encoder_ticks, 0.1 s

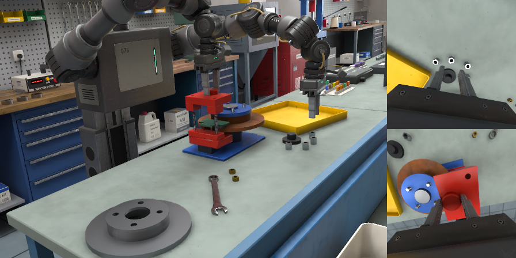R joints 124 -5 -101 99 -70 31 16, 424 47 215, -1 0 -100, 1 -100 0, 44. L joints 107 11 -132 48 -71 38 -44, 683 268 111, 0 0 -100, 14 -99 0, 34. Torso joints 711. Base. Camera 1211 -940 459, -64 71 -29, 76 65 -7
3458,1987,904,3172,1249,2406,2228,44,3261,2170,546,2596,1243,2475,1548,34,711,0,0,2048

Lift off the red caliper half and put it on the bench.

3466,1985,906,3167,1243,2417,2226,35,3262,2173,549,2602,1243,2470,1550,34,711,0,0,2048
